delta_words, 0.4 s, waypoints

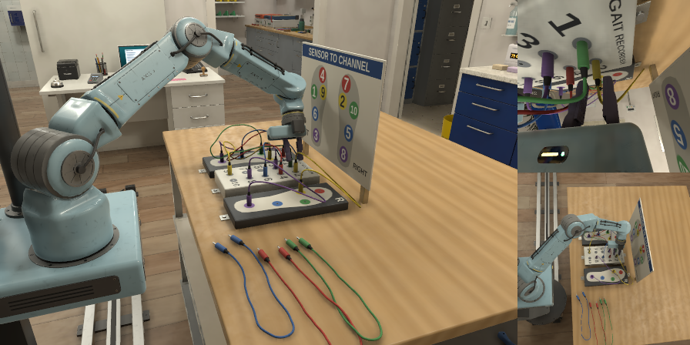R 109 401 1008, 11 85 -52, 97 0 22, 23. Base. Camera 480, 0 41 91, 100 0 0

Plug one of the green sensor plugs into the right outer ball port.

R right 1 up 102 away 1 tipaway 0 B500500500
